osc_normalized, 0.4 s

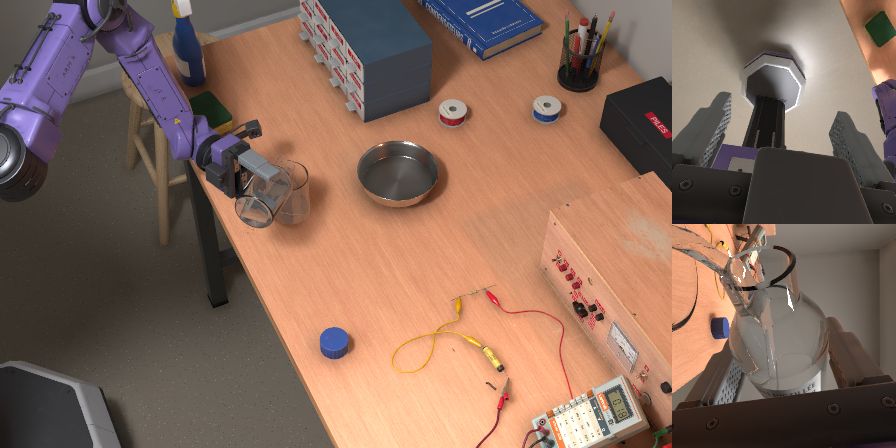R 314 -554 146, -39 -92 6, 14 0 99, 71. L 489 -8 516, 0 0 -100, 0 -100 0, 94. Camera -813 -1133 1551, 60 24 -76, 35 -94 -2

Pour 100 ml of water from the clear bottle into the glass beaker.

[0.000, 0.000, 0.000, 0.003, 0.006, 0.000, -0.35, 0.000, 0.000, 0.000, 0.000, 0.000, 0.000, -1.00]
